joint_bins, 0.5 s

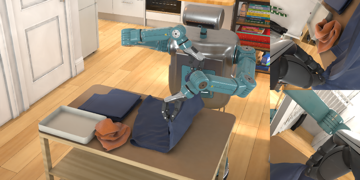R joints 124 23 -77 110 111 -66 8, 376 43 1085, 0 0 -100, 9 100 0, 0, tips 14 34 124, 21 47 124, 4 46 125. L joints 95 13 -60 62 80 -67 -44, 679 16 975, 34 0 -94, -16 99 -6, 0, tips 15 -37 126, 23 -51 126, 5 -50 127. Torso joints 202. Base. Camera 1942 439 1829, -80 -38 -47, -43 91 0

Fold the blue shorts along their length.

128 129 128 128 128 128 128 0 128 128 128 128 128 128 128 128 128 128 128 128 129 126 128 131 0 128 128 128 128 128 128 128 128 128 128 128 128 128
